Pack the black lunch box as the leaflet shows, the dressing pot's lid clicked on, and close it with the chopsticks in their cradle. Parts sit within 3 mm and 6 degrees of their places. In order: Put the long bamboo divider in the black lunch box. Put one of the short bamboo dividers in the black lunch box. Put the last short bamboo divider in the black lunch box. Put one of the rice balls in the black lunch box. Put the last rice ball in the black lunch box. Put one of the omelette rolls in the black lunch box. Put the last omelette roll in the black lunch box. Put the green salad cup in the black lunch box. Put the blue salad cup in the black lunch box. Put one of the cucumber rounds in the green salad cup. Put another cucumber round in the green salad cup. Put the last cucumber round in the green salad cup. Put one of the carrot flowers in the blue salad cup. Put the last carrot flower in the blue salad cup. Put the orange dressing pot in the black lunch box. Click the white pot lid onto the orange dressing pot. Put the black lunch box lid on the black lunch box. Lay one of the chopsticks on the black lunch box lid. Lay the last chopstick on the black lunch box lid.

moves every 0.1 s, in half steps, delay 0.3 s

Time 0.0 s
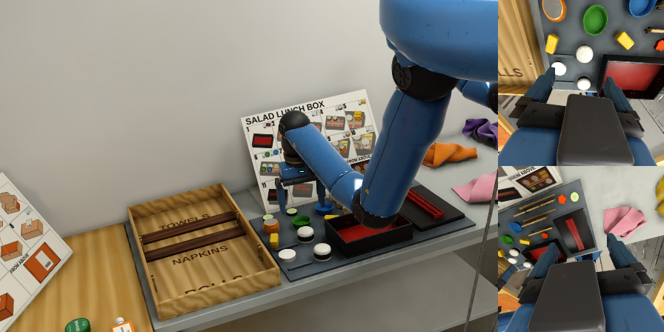C525 R599665647500600500598500519094e635632580 L510698593500600500598500519094e547663526

hold
B502502501
B506506503
B511511506
R494502503 B516516510
B521521513
B525525514
B528527516
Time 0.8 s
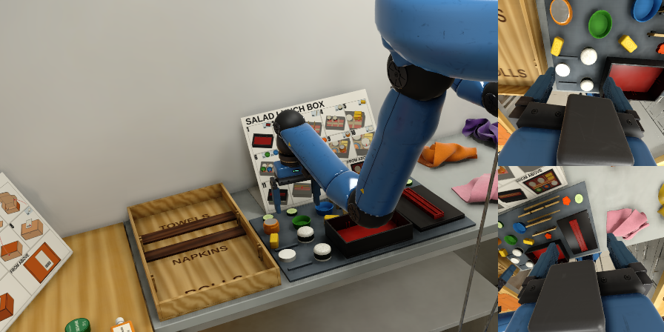C525 R594665649500600500598500520094e631632582 L505697594500600500598500520094e543663528

B529528517
L501498499 B529528517
B527527516
B525525515
B523523513
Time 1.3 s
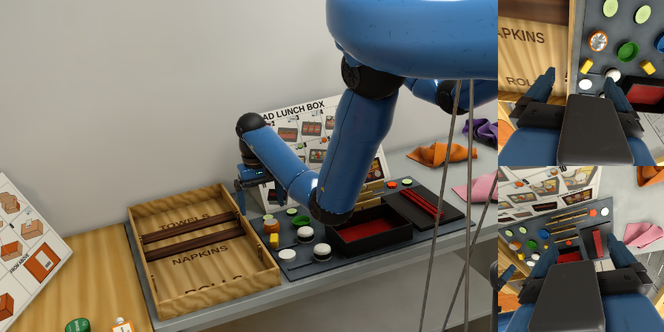C525 R566665659500600500597500526094e609632594 L481698599500600500597500526094e525663534

B519518511
B513513508
B508508505
hold
hold
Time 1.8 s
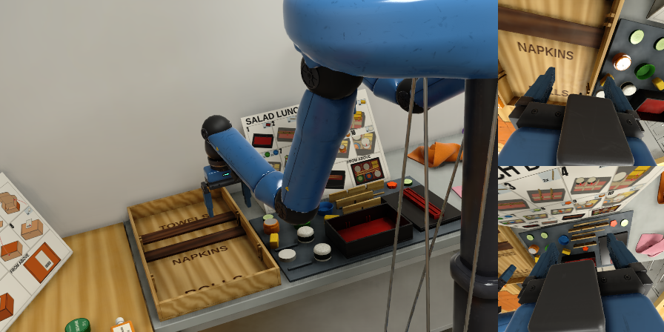C525 R542665666500600500595500531094e588632603 L460698602500600500595500531094e507663539

hold
hold
hold
hold
hold
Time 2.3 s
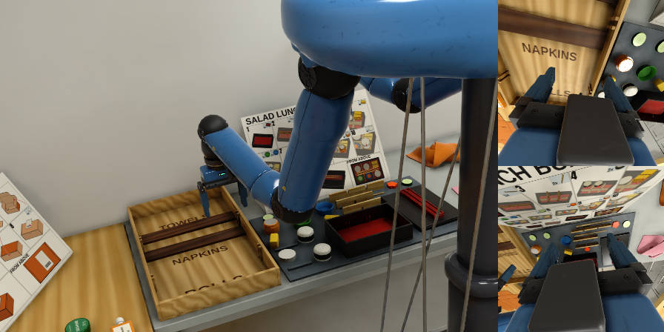C525 R541665666500600500595500531094e585632604 L459697601500600500595500531094e504663540

hold
hold
R501496499 L501496499
R500486500e500488500 L500486500e500486500
R500472500e500472500 L500472500e500472500
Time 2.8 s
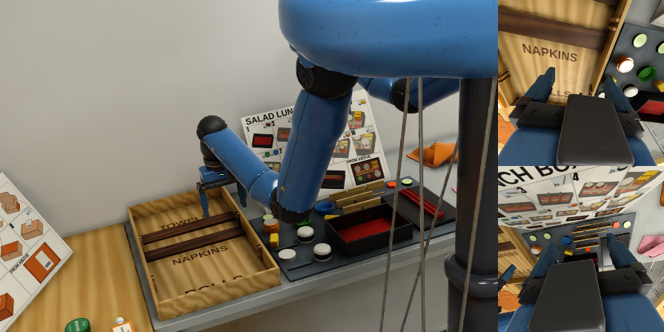C525 R540665666500600500595500531094e584632605 L459698602500600500595500531094e504663540

R500464500e500464500 L500464500e500462500
R501470499e500468500 L501470499e501468499
R501482499e500482500 L501482499e500482500
hold
hold
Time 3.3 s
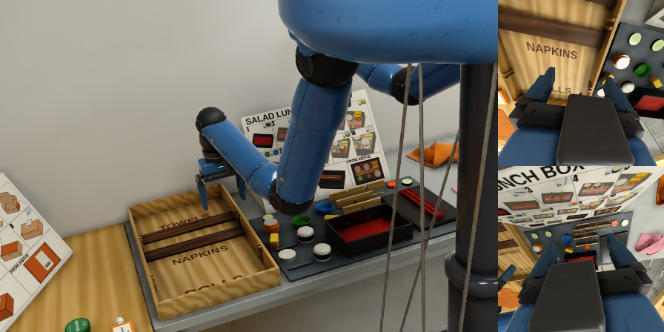C525 R540659666500600500595500531094e584626605 L459691602500600500595500531094e504657540

hold
hold
R503520492500518500460 L499500499500500500460
R507544484500538500460 L501498499500500500460
R511570477500558500460 L501498499500500500460
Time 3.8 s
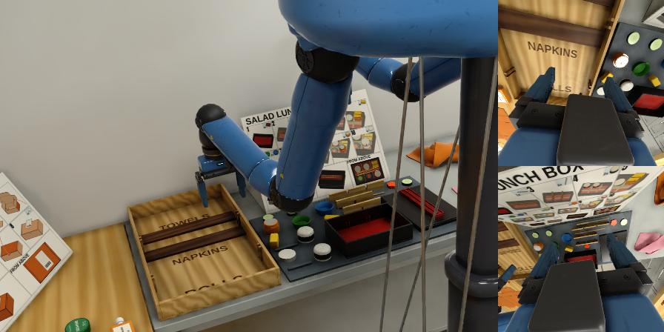C525 R540658666500600500595500531094e585624605 L459690602500600500595500531094e504655540

R513588473500574500500
R513598470500582500460 L500500500500500500467
R513600470500584500460
R514600469501584501460
R514598469501584501463
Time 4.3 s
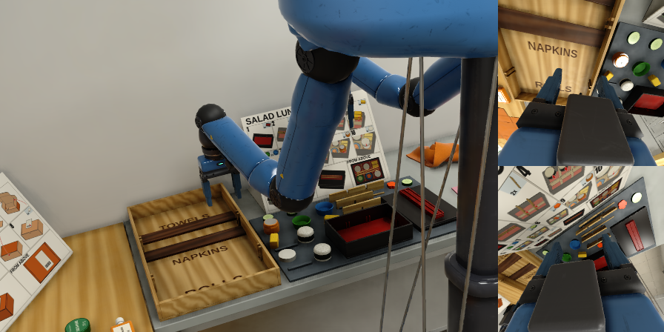C525 R543675661500600500598500481070e588632599 L459690601500600500595500531063e504655540

R514596469500582500500
R513590473500578500500
R510570479500560500500
R507546484500540500500
R504522493501522501500
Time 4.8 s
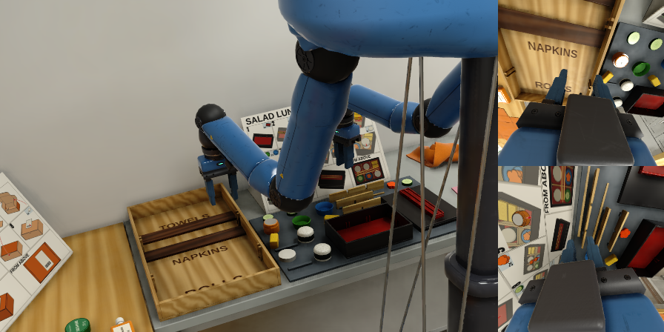C525 R547703653500600500555499417017e594643590 L459690601500600500595500531051e504655540

hold
hold
R500498500
R500502500
R500518500
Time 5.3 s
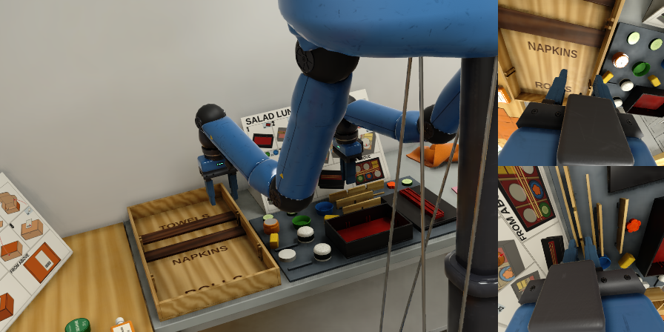C525 R548712650500600500531500405017e596646586 L459690601500600500595500531051e504655540

R501536501
R501542501
R501536501
R500524500
R500514500
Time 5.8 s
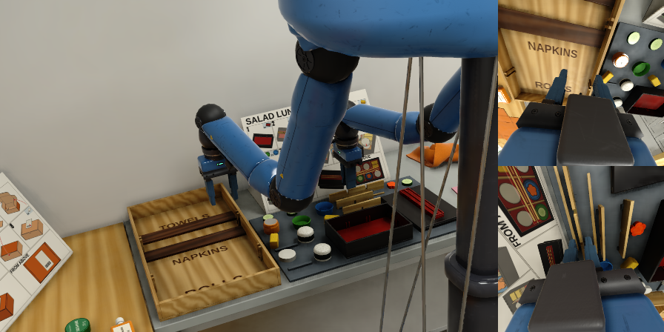C525 R548717650500600500531500405017e596645587 L459690601500600500595500531051e504655540

hold
hold
R500498500500500500483
hold
hold
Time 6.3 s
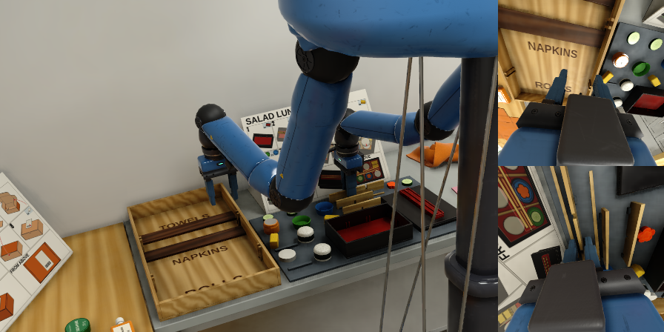C525 R548722650500600500531500405017e595644588 L459690601500600500595500531051e504655540

hold
hold
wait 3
R500476497
R500454492501500499500
R499444467506500500500
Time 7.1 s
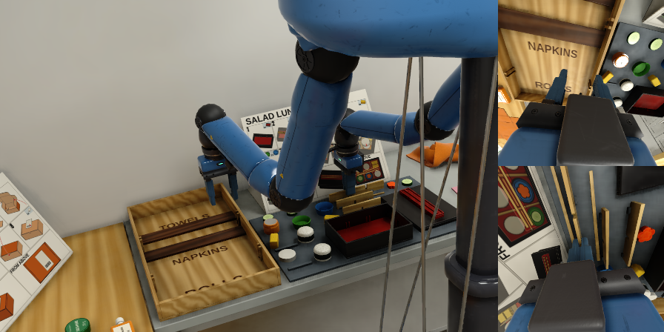C525 R548722650500600500531500405004e595644588 L459690601500600500595500531051e504655540

R499448436510500501500
R501466409514500503500
R501486398516500502500
R499494394516500502500
R499496394517500503500
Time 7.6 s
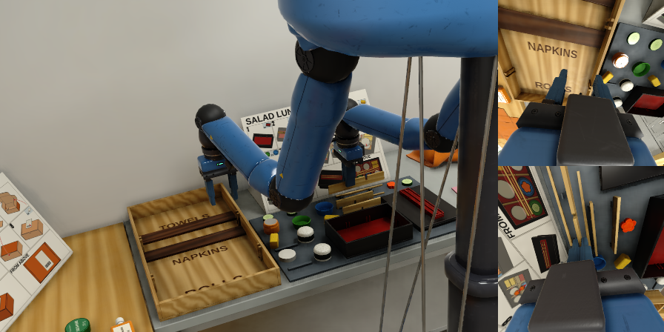C525 R548711644499600505531505405004e599651579 L459690602500600500595500531051e504655540

R499498394517498503500
R499498394517498503500
R499496397517500503500
R499496402516500504500
R499496425511500503500
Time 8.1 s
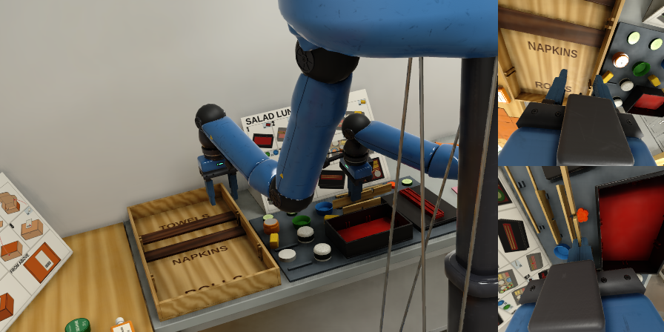C525 R547708615496598521532521407004e613661555 L459690601500600500595500531051e504655540

R499498450507500501500
R499500476
hold
R500500500
hold
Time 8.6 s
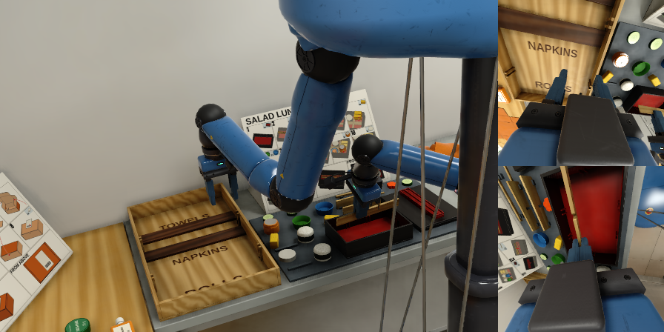C525 R547707592494594534531534411004e625663545 L459690601500600500595500531051e504655540

hold
R500502500
R500508500
R500512500
R500514500
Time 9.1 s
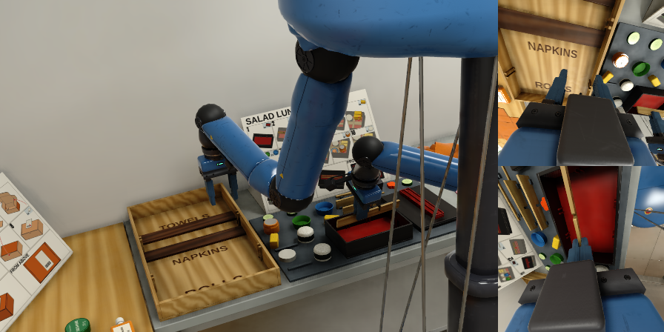C525 R547707591494594534531534411004e625663545 L459690601500600500595500531051e504655540

R497510497
R494504497
R496504499500500506500
R499510499497500508500
R500518500497500506500
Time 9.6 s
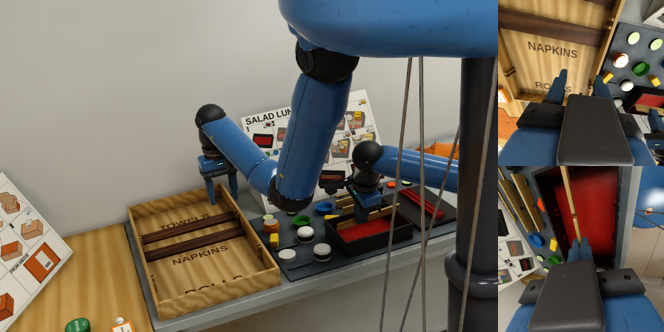C525 R547710591494594534531534411004e626663545 L459690601500600500595500531051e504655540

R500524500
R500520500
R501512499
R501506496
hold
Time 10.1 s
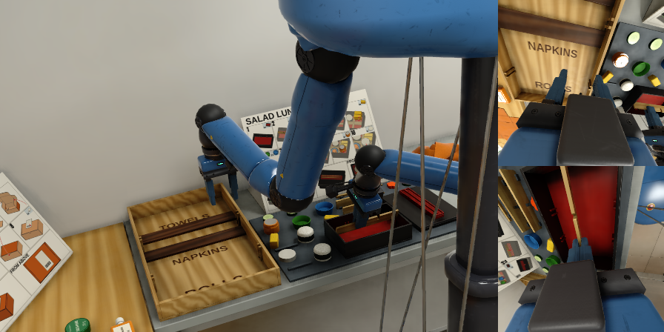C525 R546714591490594532530534411004e627663544 L459690601500600500595500531051e504655540

R503502494
R503502494497500500500
R501504499482500496500
R500504503465500490500
R497504506456500487500
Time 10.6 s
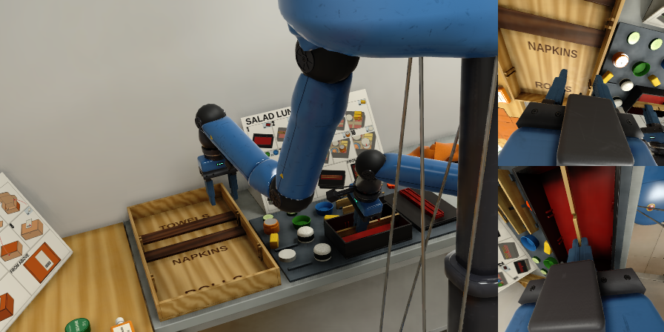C525 R546716590490594533530534411004e628663544 L459690601500600500595500531051e504655540

R497504506458500488500
R497512503475500494500
R499520501
R499522499
R499522499499500504510
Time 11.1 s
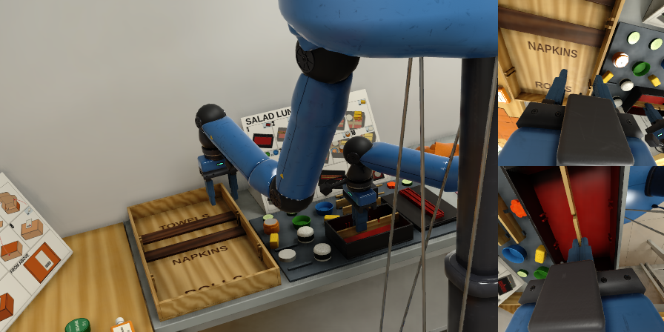C525 R546717591500600504531504405004e617662550 L459690601500600500595500531051e504655540

R499522499
hold
hold
hold
hold
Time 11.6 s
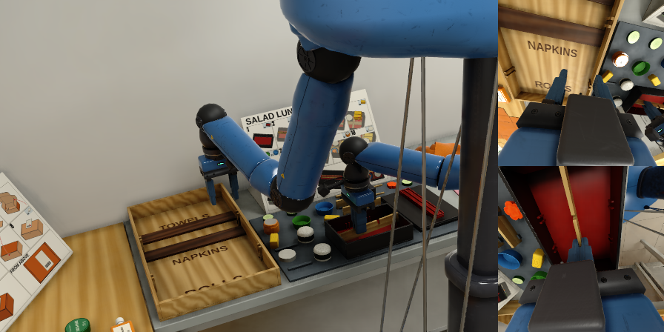C525 R546719591502600501531500405004e614662551 L459690601500600500595500531051e504655540

hold
hold
hold
hold
hold
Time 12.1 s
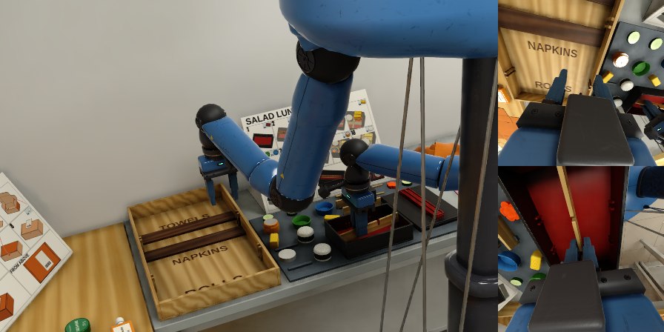C525 R546721591501600500531500405014e615662551 L459690601500600500595500531051e504655540

hold
hold
R500472500
R500450506
R501456535
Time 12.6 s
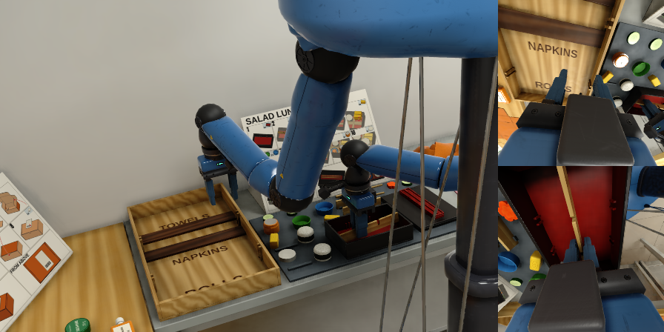C525 R546721591500600500531500405014e615662551 L459690601500600500595500531051e504655540

R504474566
R506486589
R508496599
R505498602
R505498593
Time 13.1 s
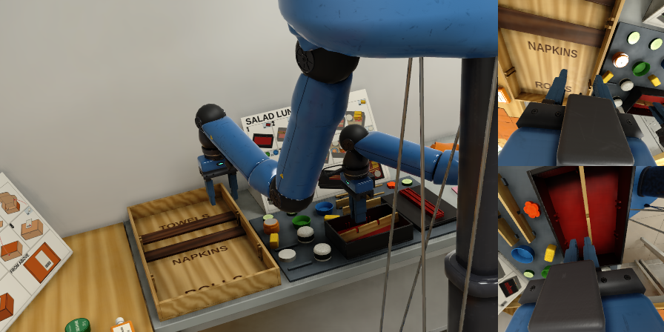C525 R546712598500600500531500405014e613661554 L459690601500600500595500531051e504655540

R504498572
R504500547
R503500523
R501498507
hold
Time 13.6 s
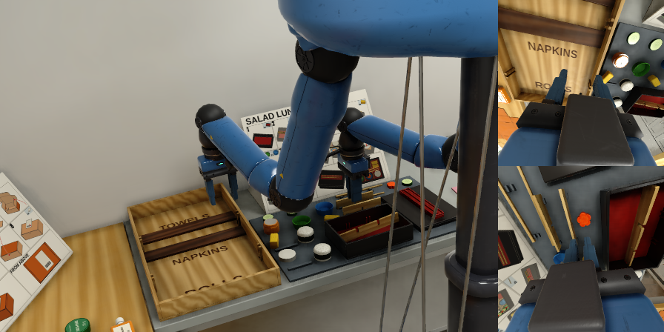C525 R548712624500600499531499405014e604657567 L459690602500600500595500531051e504655540

hold
R500520500
R500538500
R500542500
R500536500
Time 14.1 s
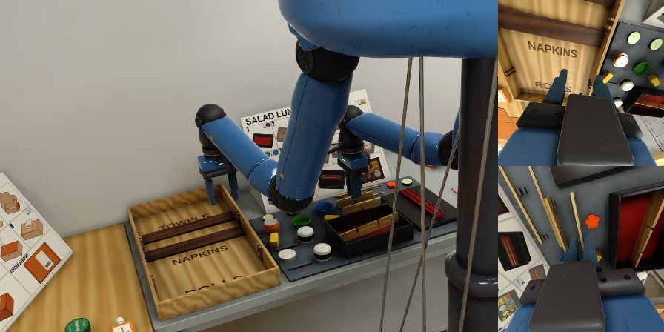C525 R549711627500600500531500405014e604656569 L459690601500600500595500531051e504655540

R501526499
R500514500
R500506500
hold
hold
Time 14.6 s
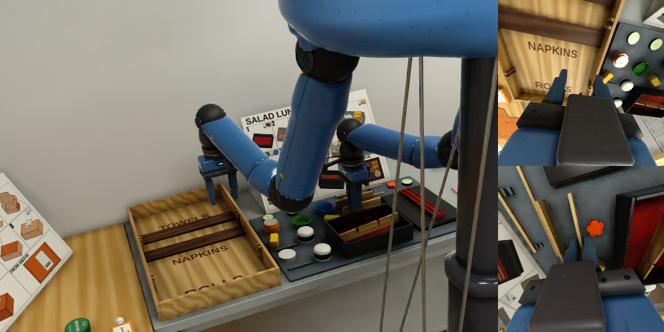C525 R549721627500600500531500405014e603656569 L459690602500600500595500531051e504655540

R500498500500500500486
hold
hold
hold
hold
hold
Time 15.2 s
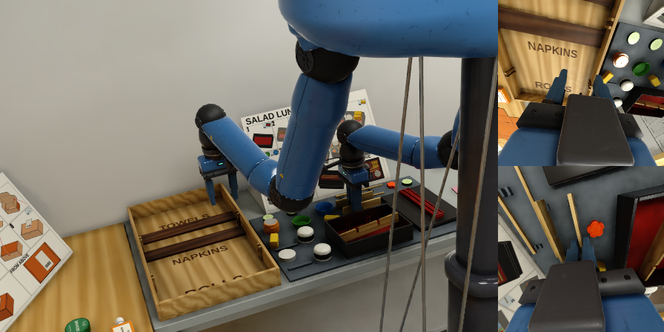C525 R549722627500600500531500405004e603656569 L459690601500600500595500531051e504655540

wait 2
R500478497500498500500
R500454492501492501500
R500440469508466503500
R500440443513436504500
R499460428516418507500
R499480422515410510500
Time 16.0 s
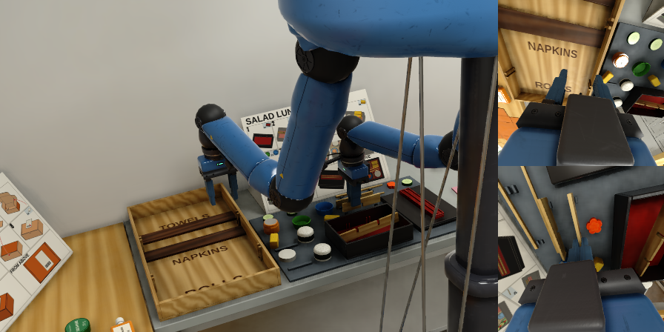C525 R548717626500600501534501406003e604656568 L459690602500600500595500531051e504655540

R498494418515408513500
R496498417511408517500
R495500415508406520500
R495500415506410520500
R496500428503426517500
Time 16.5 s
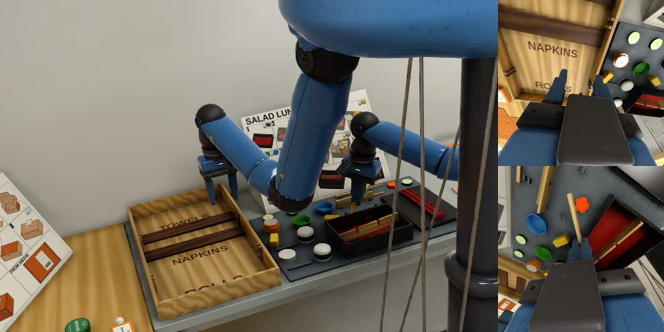C525 R548707607486598511588517456003e618662552 L459690601500600500595500531051e504655540

R498498446500444514500
R499498470499468507500
hold
hold
hold
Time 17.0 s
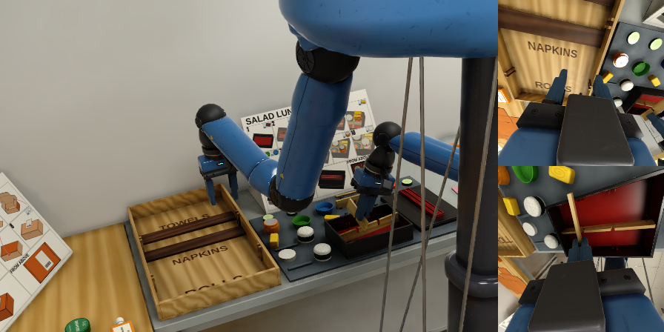C525 R547707587466594497590533528003e631663542 L459690601500600500595500531051e504655540

R503506500
R503510500
R503514500
R501514499
R501510496
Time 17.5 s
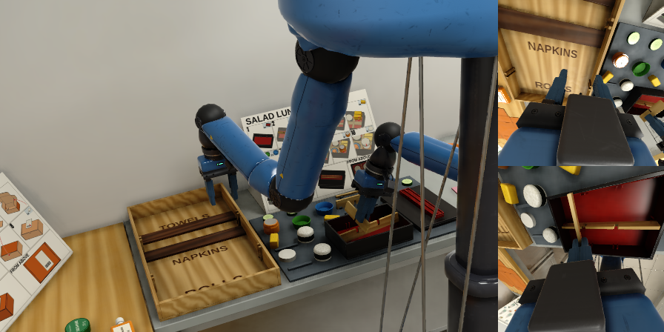C525 R547708586466594495588534532003e631663542 L459690602500600500595500531051e504655540

R503504494
R501504496493500499500
R501508499487498496500
R500514500490500496500
R500518500
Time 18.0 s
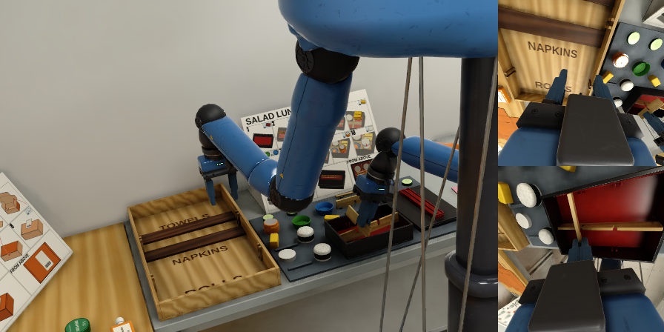C525 R547711585466594495589534532003e632663541 L459690601500600500595500531051e504655540

R500514500500500500500
R499508501
R499508501
R501510501
R503508500
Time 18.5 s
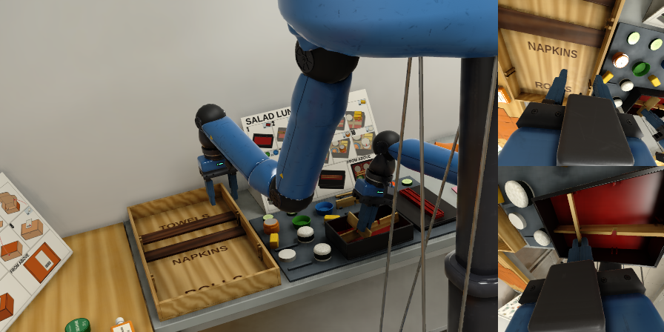C525 R547714585468594489589534530003e630663542 L459690602500600500595500531051e504655540

R506508500
R507508501
R510510501500500494500
R507510501504500479500
R501512499510500462500
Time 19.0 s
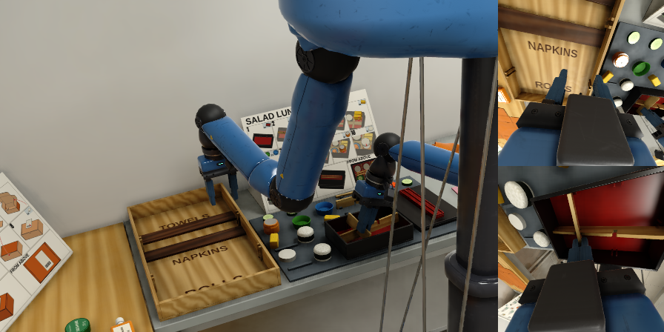C525 R547715585467594490589535530003e630663542 L459690601500600500595500531051e504655540

R497512497513500456500
R497512497512500458500
R497512497506500475500
R497514497500500492500
R500516497
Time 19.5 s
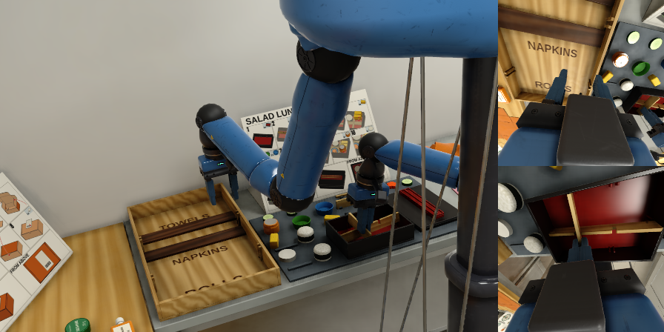C525 R548715586489599498594512532003e623663547 L459690601500600500595500531051e504655540

R500520497
R500528497
R500538497497500500510
R500540497
hold
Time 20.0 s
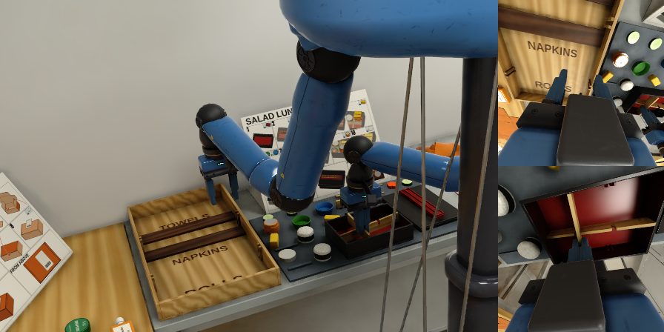C525 R547716585500600501595500532003e618662549 L459690601500600500595500531051e504655540

R497502503500500500503
hold
hold
hold
hold
